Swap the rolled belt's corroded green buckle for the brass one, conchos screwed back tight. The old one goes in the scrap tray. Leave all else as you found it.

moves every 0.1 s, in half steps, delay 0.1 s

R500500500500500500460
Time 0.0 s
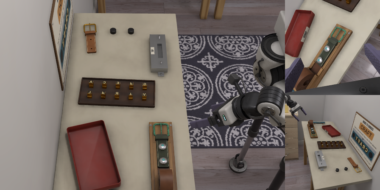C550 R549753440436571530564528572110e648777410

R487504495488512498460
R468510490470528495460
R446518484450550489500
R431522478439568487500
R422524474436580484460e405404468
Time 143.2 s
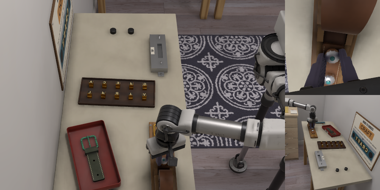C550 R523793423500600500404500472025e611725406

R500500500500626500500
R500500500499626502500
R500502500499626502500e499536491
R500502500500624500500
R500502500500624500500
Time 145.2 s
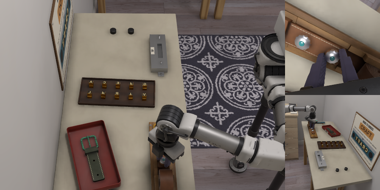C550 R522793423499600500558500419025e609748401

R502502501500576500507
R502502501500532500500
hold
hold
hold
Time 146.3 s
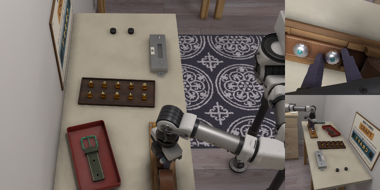C550 R523793423500600500547500412032e610746401

R500500500500376500500
R500500500500374500500
R500500500502374501500
R500500500502376501500
R501498498501376498500
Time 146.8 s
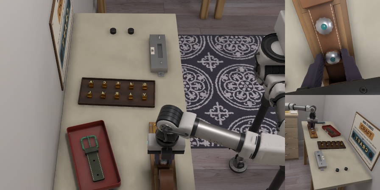C550 R522793423500600500599500512032e610741402

R500500500501374498500
R499500502500374500500
R500500500500376500500
R500498500500376500500
R500500500500376500500
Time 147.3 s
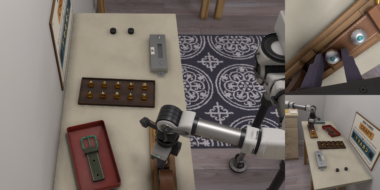C550 R523793423500600500536500593032e611734403

R500500500500376500500
R498500499500374500500
R500498500500374500500
R500500500500376500500e501492503
R500500500502376501500e500502500
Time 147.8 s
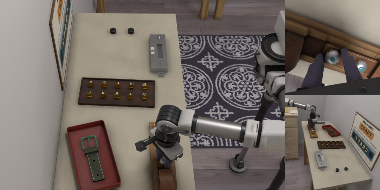C550 R523793423500600500433501575032e611726405

R500500500502374501500e500502500
R500498500500374500500e498504499
R499500502500376500500
R499502502501376498500e499494502
R500500500501382498496e501504498
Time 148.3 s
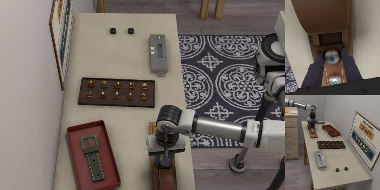C550 R522793423500600500403500476032e611727405

R500500500500424500500
R500500500500468500500
R500500500
R500500500500500500496
hold
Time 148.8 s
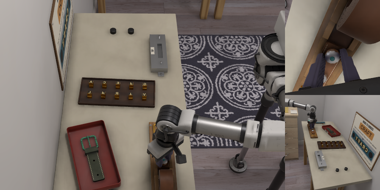C550 R523793423500600500424500435025e611727405

R500500500500500500496
hold
R500500500500508500496
R500500500500550500500
R500500500500594500500
R500500500500618500500
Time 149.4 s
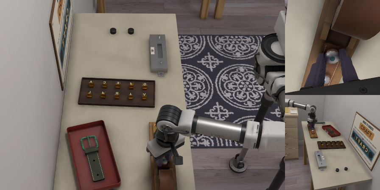C550 R523793423500600500416500445025e611727405

R500500500500624500500
R500500500499626502500e499536491
R500502500499626502500
R500502500500624500500
R500502500500624500500
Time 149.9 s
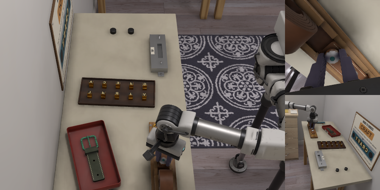C550 R523793423500600499417500556025e611735403

R500502500500624500500
R500502500500626500500
R500502500500626500500
R500502500500626500500
R500502500502624501500
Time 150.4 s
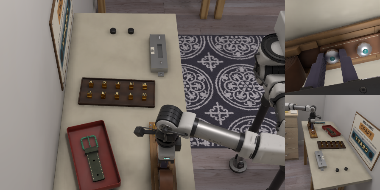C550 R523793423500600499512501599025e610741402

R500502500502624501500
R500502500500626500500
R500502500499626502500
R502502501499624502500
R502502501500624500500e499526497
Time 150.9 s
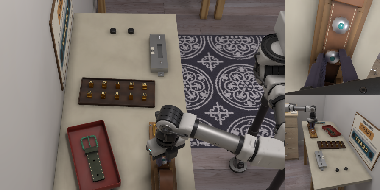C550 R522793423500600500593501536025e610746401

R500502500500626500500
R499502502500626500500e500498500
R499502502500626500500e504478501
R502502501500624500500
R502502501500624500500
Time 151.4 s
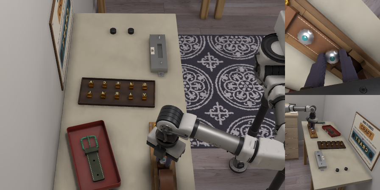C550 R522793423500600500575500433025e609747401

R502502501500616500510
R502502501500578500507
hold
R502502501500506500500
hold
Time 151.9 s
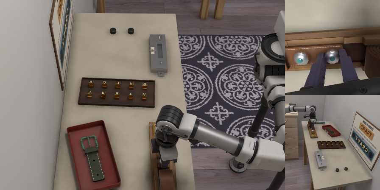C550 R522793423500600500517500402025e609749401

hold
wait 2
R498500499500452500500
R498500499501402498500
R500500500501376498500
R500500500500376500500
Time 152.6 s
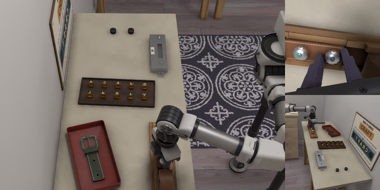C550 R522793423500600500547500412032e609747401

R500498500500376500500
R500498500500374500500
R500500500500374500500
R500500500500376500500
R500500500502376501500
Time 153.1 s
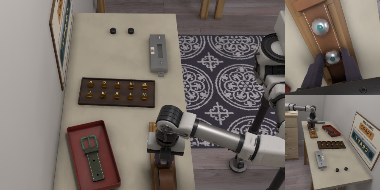C550 R523793423500600499600500501032e610742401

R500500500502374501500
R500500500500374500500
R500498500501376498500
R500498500500376500500
R500500500500376500500e505480504
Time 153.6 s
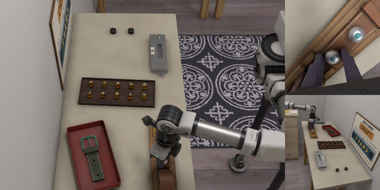C550 R523793423500600500546500589032e611736402

R500500500500374500500
R498500499502374501500
R500498500500376500500
R500500500500376500500
R499500502500376500500
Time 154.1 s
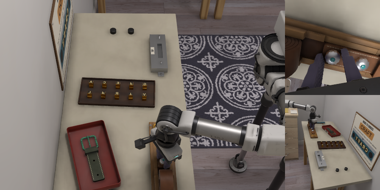C550 R523793423500600500442500581032e611730404

R500500500502374501500e499496502
R500498500502374501500e501506498
R500500500501376498500
R500500500501376498500e498500499
R500500500500384500495e501504498
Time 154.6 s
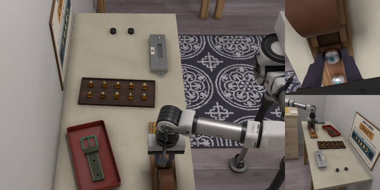C550 R523793423500600500401500486032e611726405

R500500500500422500500
R500498500500468500500
hold
hold
R500500500500500500495
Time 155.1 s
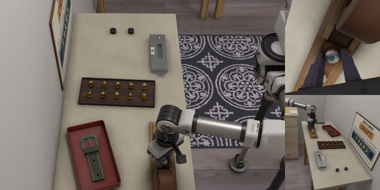C550 R523793423500600500424500436027e611726405

hold
R500500500500500500495
hold
R500500500500500500495
R500500500500508500500
R500500500500546500500
R500500500500590500500
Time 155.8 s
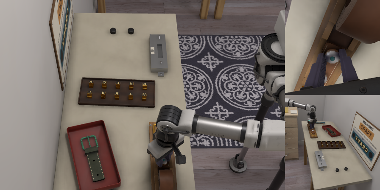C550 R523793423500600500421500439025e611726405

R500502500500614500500
R500502500500618500500
R500502500500620500500
R500502500499620502500e501534492
R500502500499620502500
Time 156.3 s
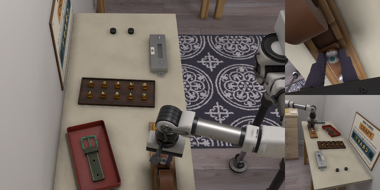C550 R523793423501600500405501533025e611732403

R500502500499618502500
R500502500500620500500
R500502500500620500500
R500502500500620500500
R500502500500618500500
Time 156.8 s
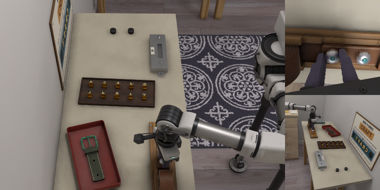C550 R523793423500600500481500598025e610739402

R500502500500618500500
R500502500499620502500
R500502500499620502500
R500502500500620500500
R502502501500620500500e499524497
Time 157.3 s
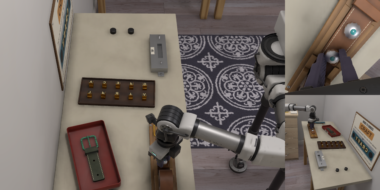C550 R522793423500600500575500566025e610744401

R502502501500618500500
R502502501500616500500
R502504501500612500500
R502502501500602500500
R502502501500592500500
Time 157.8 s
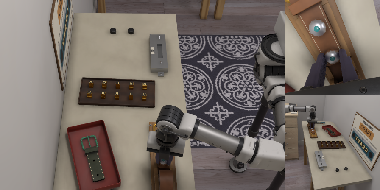C550 R522793423500600500596500472025e609748401

R499502502500580500500e502486501
R499502502500566500500e504476501
R502502501500540500500
hold
hold
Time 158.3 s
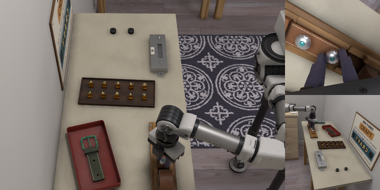C550 R522793423500600500569500427025e610746401

hold
R500502500500500500510
R500502500500500500508
hold
hold
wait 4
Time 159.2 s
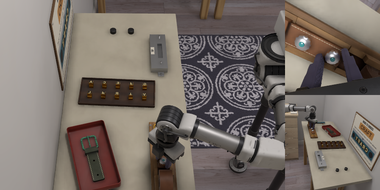C550 R522793423500600500568500427033e610746401

R500490500500494500500
R500474500499482504500
R498460499496458509500
R496458499494424515500
R494462498497402520500
R494464500499394525500
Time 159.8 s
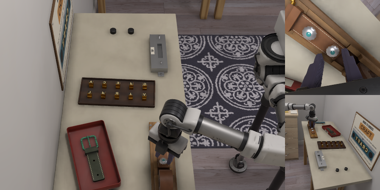C550 R522787423494600497586503449033e612742401

R495462502502394529527
R496462505506394530500
R495464507509394533500
R495464509514396535500
R494464510517398539500
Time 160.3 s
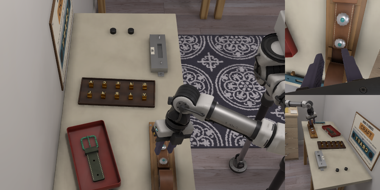C550 R521778424477596486589526538037e619735403

R496464511521398540500
R495466513525400542500
R494466515528402543500e514494503
R495466518530404546500e510498502
R495466518533406549500e510498502
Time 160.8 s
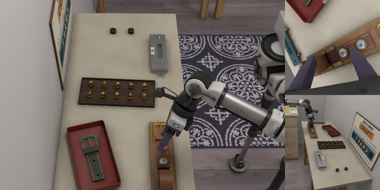C550 R520769427461589476515532593060e624731404

R496470516532418545500
R498474512528434539500
R497484507520456527500
R499492504510480513500
hold
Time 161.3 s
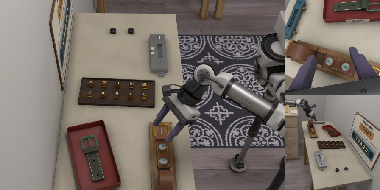C550 R519762430449580468448502586060e626730404

hold
R500500500500500500500
hold
hold
hold
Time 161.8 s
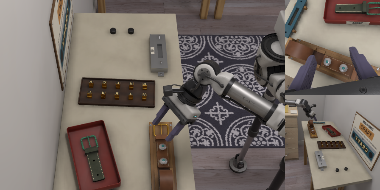C550 R519761430449580468446500584060e626730404

hold
hold
hold
